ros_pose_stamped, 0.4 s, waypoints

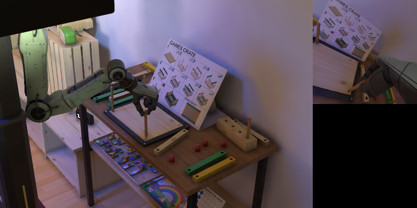R 441 -151 153, 1 -1 -100, 96 -28 1, 0, tips 20 42 148, 22 67 149, 8 54 76, -14 51 67. Base. Camera -605 -1615 1289, 51 68 -52, 80 -60 0
pose: {position: {x: 0.4407, y: -0.1509, z: 0.1527}, orientation: {x: 0.799, y: 0.602, z: 0.000, w: 0.006}}
gripper: {position: 0.0000}
thumb: {thumb_x: 0.0195, thumb_y: 0.0418, thumb_z: 0.1479}
index: {index_x: 0.0221, index_y: 0.0674, index_z: 0.1495}
middle: {middle_x: 0.0084, middle_y: 0.0544, middle_z: 0.0761}
ring: {ring_x: -0.0135, ring_y: 0.0515, ring_z: 0.0670}
base: {forward: 0.0000, left: 0.0000, turn_left: 0.000}

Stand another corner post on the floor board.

pose: {position: {x: 0.4402, y: -0.1505, z: 0.1492}, orientation: {x: 0.798, y: 0.602, z: 0.000, w: 0.006}}
thumb: {thumb_x: 0.0212, thumb_y: 0.0521, thumb_z: 0.1447}
index: {index_x: 0.0238, index_y: 0.0564, index_z: 0.1456}
middle: {middle_x: 0.0084, middle_y: 0.0539, middle_z: 0.0763}
